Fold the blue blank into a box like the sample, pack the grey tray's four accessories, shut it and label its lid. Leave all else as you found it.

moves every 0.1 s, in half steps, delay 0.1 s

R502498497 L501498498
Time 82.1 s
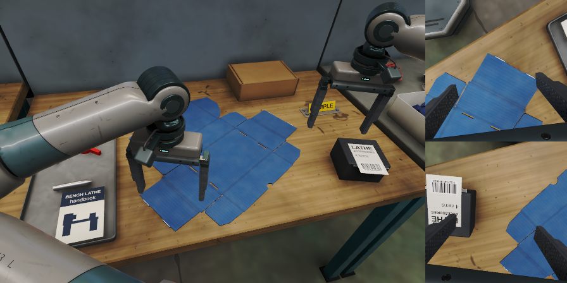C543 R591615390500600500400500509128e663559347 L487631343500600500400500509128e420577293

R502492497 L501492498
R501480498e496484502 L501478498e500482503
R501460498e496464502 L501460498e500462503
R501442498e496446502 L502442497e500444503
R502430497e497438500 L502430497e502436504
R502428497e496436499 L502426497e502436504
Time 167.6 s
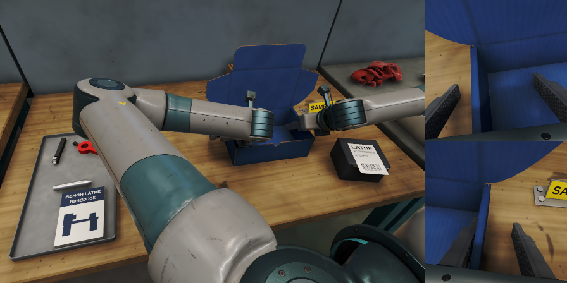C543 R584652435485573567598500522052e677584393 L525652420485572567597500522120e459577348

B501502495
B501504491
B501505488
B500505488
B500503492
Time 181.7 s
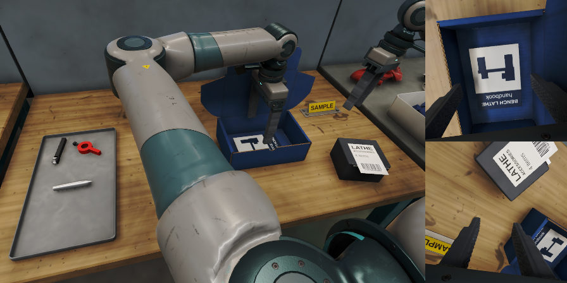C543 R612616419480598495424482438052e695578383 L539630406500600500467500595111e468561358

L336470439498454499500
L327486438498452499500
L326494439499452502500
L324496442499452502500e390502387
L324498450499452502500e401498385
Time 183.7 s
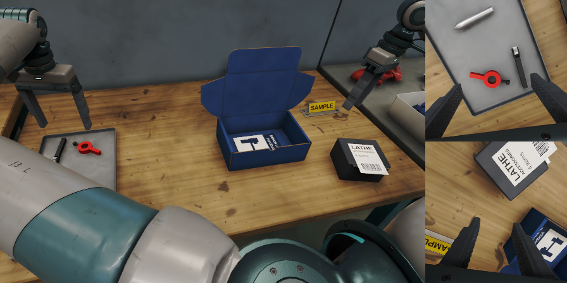C543 R612616418481598496424482438052e695578383 L400629391502600500400502493111e424562309

L433570500500482503500
L466570500
L487554501
hold
hold
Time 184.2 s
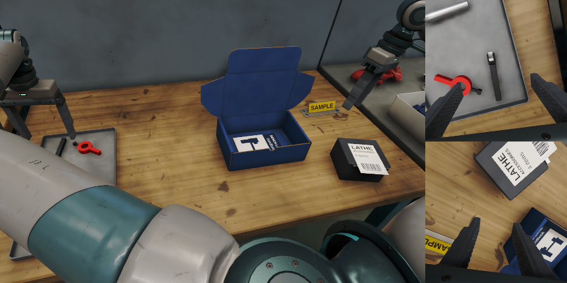C543 R611616418481598495424482438052e695578383 L394641392501600500401501487111e425567313

L503502500
hold
hold
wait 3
L507496498
hold
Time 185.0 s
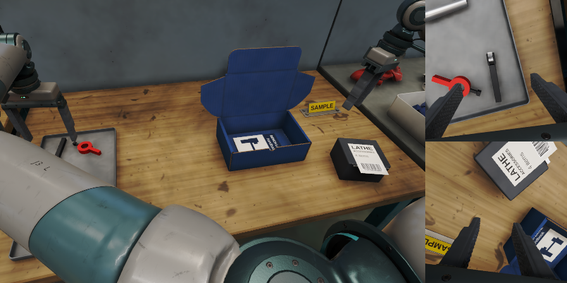C543 R612616418481598495424482438052e695578383 L394641392501600500401501487111e425568312

hold
hold
hold
L503496500502500501460
L503496500502500501460
L501496498500500500460
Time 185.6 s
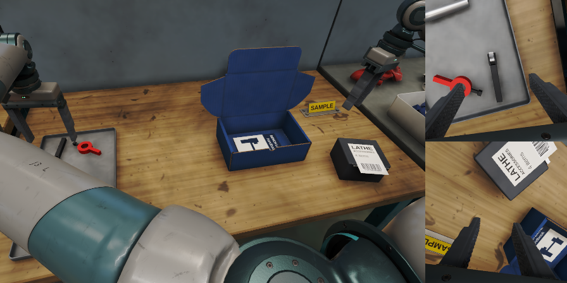C543 R612616418481598495424482438052e695578383 L394641392500600500401500487076e425567312

L502496497500500500462
hold
hold
L503508500
L503526502500498500500
L505548504
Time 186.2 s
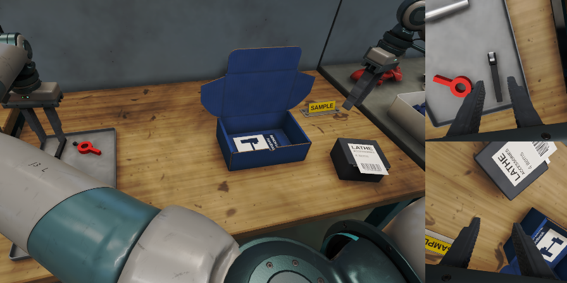C543 R612616418481598495424482438052e695578383 L394641392500600500401500487038e425568312

L505560504500496503500
L503560502
L503552500
L501536498
L502520497500500500500
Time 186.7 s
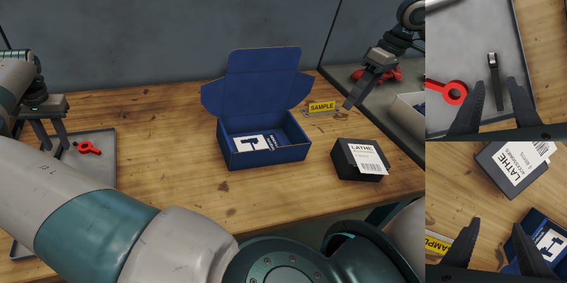C543 R612616418481598495424482438052e695578383 L395652393499600500401500485038e426573313

hold
hold
hold
hold
L501498498500500500463
hold
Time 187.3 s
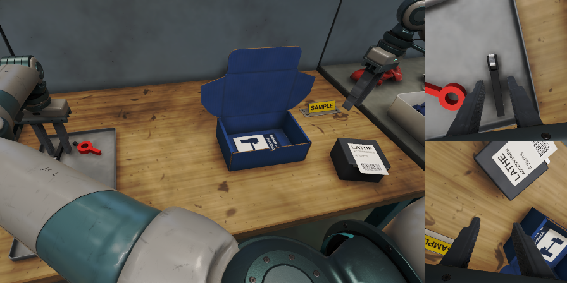C543 R612616418481598495424482438052e695578383 L395654392500600500401500485038e426574313

hold
hold
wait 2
L501484498
L501456498e502476501
L506416499
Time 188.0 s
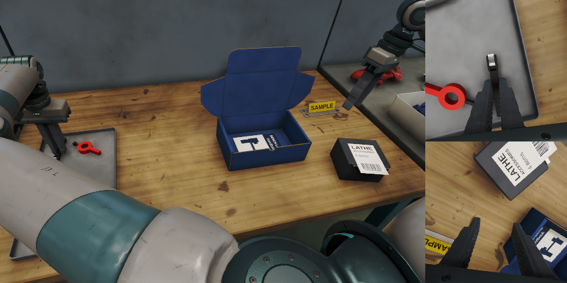C543 R611616418481598495424482438052e695578383 L395653393500600500401500486011e426573313

L511372498
L534354498
L572360496
L617392497500498500500e489454475
L651432494500496500500e489470477
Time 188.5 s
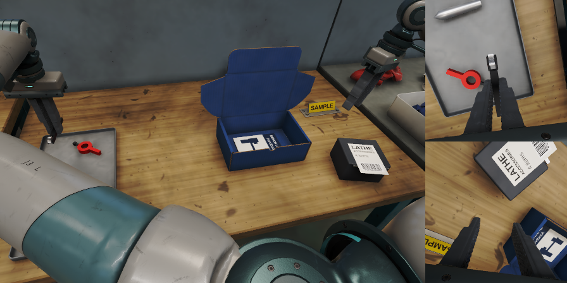C543 R612616418481598495424482438052e695578383 L403629393499600501401499485011e424563309

L674466494e493484485
L685486492500496497500e498496496
L689496493500496497500e505500511
L691498494e511500525
L692500495500496497500e518498540
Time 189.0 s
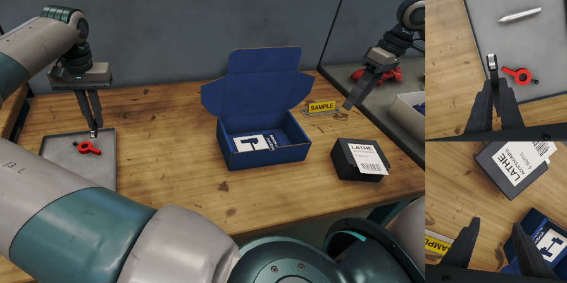C543 R612616418481598495424482438052e695578383 L440625392499600501402499482011e423560307

L692500495e524496552
L692500495500496497500e531494565
L692500495e539494576
L691500497500496497500
L690500501
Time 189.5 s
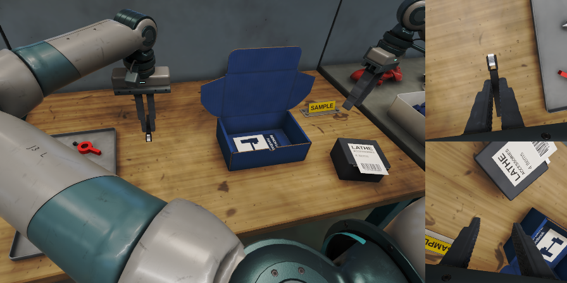C543 R612616418481598495424482438052e695578383 L472625391499600501402499480011e428559318

L691500511500496497500
L689500523498496499500e583494616
L686500535498496499500e599492622
L683500545498496499500
L679506550501496498500
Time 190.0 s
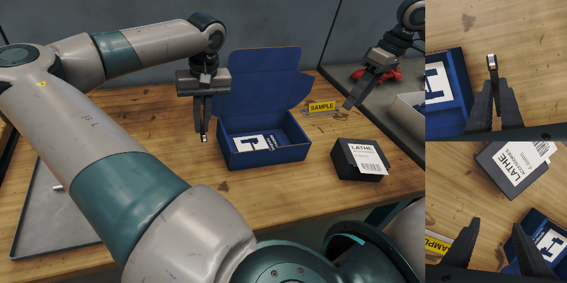C543 R612616419481598495424482438052e695578383 L511626397499600500403499477011e444558339

L674522554501496498500
L648550549
L604586537e587548567
L559610524
L525614513
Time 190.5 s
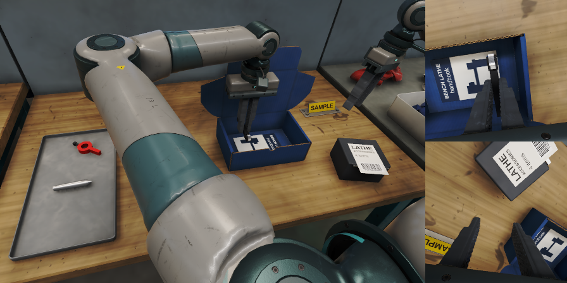C543 R612616419480598495424482438052e695578383 L534636405500600500403499476011e465563356

L506600505
L500576500
L498550499
L497528498
hold
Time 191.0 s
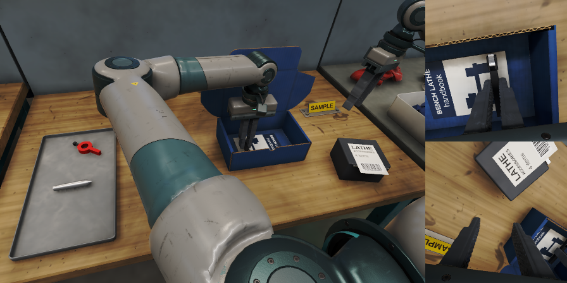C543 R612616419480598495424482438052e695578383 L535652405500600500403500476011e466572357

hold
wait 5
L496498499
hold
hold
hold
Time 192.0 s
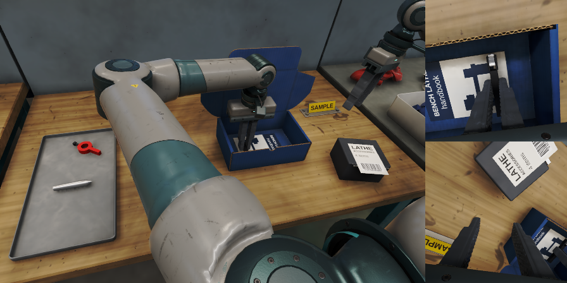C543 R612616419480598495424482438052e695578383 L535652406500600500403500476011e466573357

hold
L500498497500500500513
hold
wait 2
L500486497
L500460497
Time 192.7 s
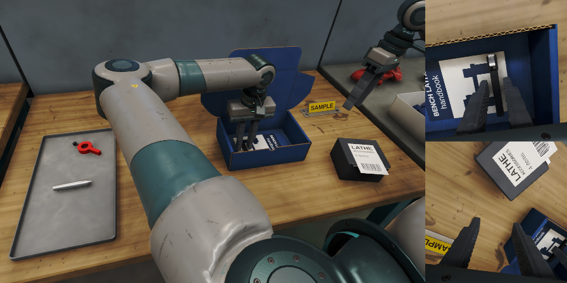C543 R612616419480598495424482438052e695578383 L535652406500600500403500476024e466573357

L495422496500498500500
Re496502502 L488382493e488432493
L465366484500492500500e468422479
L427374471500484500500e439426455
L387406454500474500500e411446429
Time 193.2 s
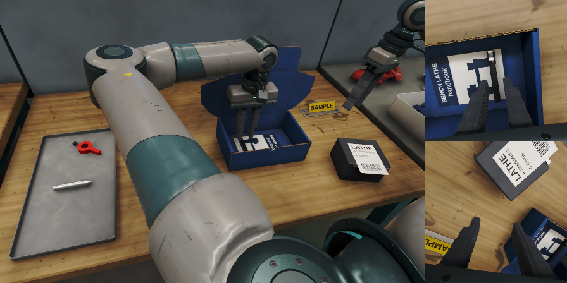C543 R612616419480598495424482438052e695578383 L532635405500600501403500474024e461561354

L357444445500466500500
L341470440500462500500
L332488441498460499500
L328494448498460499500
L324498460498460499500e411504388
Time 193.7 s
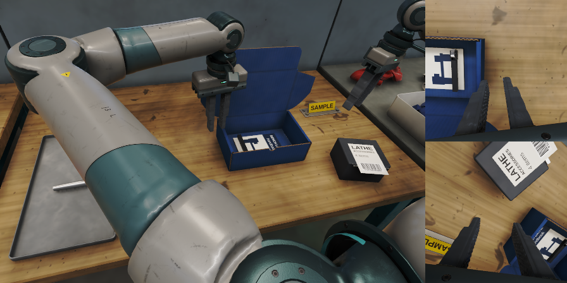C543 R612616418480598495424482438052e695578383 L505625395500600501412501453024e440558334

L323498474499460502500
L321498490499460502500
L321500500499460502500
L319500506499460502500
L320500509500462503500e472508447
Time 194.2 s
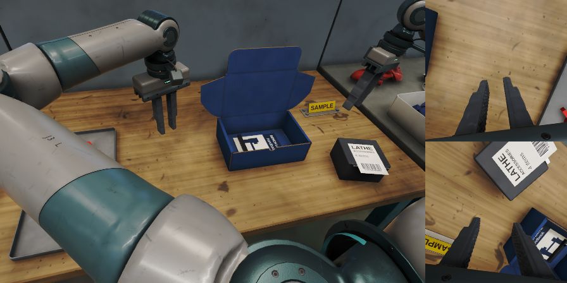C543 R612616418481598495424482438052e695578383 L467626392501600500429501429024e428559316

L320498509500462503500e479500457
L321498510502460501500
L321498510502460501500
L324506510502462501500
L331518510500464503500
